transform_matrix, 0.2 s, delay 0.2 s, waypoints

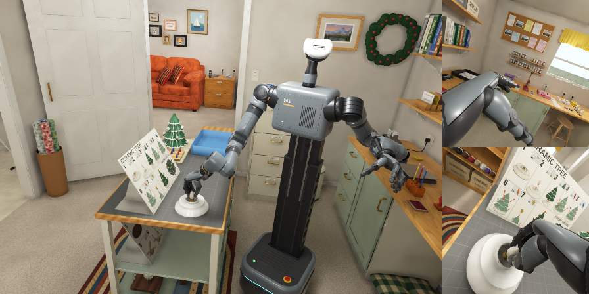R 590 -284 78, 0 0 -100, 19 -98 0, 13, tips 17 32 123, 25 63 124, 6 59 124, -13 57 121. L 369 420 338, 83 -33 -46, -46 -86 -22, 96, tips 17 13 122, 29 -106 123, 6 -107 125, -18 -107 121. Base. Camera 1453 450 836, -75 -51 -41, -58 81 5
right matrix: 0.981 0.192 0.003 0.590 0.192 -0.981 0.002 -0.284 0.003 -0.002 -1.000 0.078; gripper: 0.013; thumb: 0.017 0.032 0.123; index: 0.025 0.063 0.124; middle: 0.006 0.059 0.124; ring: -0.013 0.057 0.121
left matrix: 0.322 -0.464 0.825 0.369 -0.398 -0.857 -0.327 0.420 0.859 -0.223 -0.460 0.338; gripper: 0.096; thumb: 0.017 0.013 0.122; index: 0.029 -0.106 0.123; middle: 0.006 -0.107 0.125; ring: -0.018 -0.107 0.121
base: 0.000 0.000 0.000

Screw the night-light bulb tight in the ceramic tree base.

right matrix: 0.999 0.044 -0.009 0.589 0.044 -0.999 -0.001 -0.284 -0.009 0.001 -1.000 0.078; gripper: 0.000; thumb: 0.020 0.047 0.118; index: 0.024 0.054 0.121; middle: 0.006 0.057 0.123; ring: -0.014 0.057 0.121
left matrix: 0.321 -0.465 0.825 0.369 -0.399 -0.857 -0.328 0.419 0.859 -0.224 -0.460 0.338
base: 0.000 0.000 0.001
